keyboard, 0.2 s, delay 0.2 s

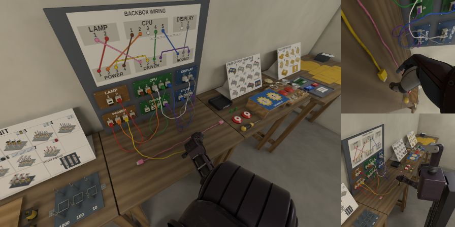R 172 670 467, 59 80 16, -22 -3 98, 17, tips 12 19 104, 13 60 105, 5 36 62, -8 34 56, -18 33 50. Base. Head -47 43. Camera 1578, 0 68 73, 100 0 0

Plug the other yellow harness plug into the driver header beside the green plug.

> a2 f13 q1 l1
